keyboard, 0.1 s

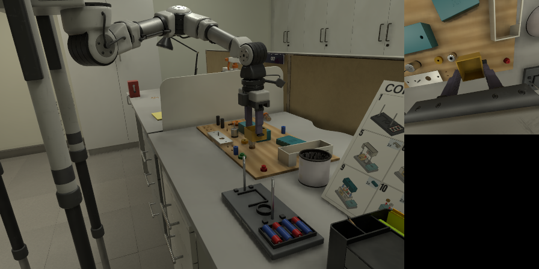R 145 277 850, 1 100 0, 34 0 -94, 51. Base. Camera 382, -2 32 95, 100 7 0

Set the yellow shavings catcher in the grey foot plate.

> a4 r14 s21 e7 x4
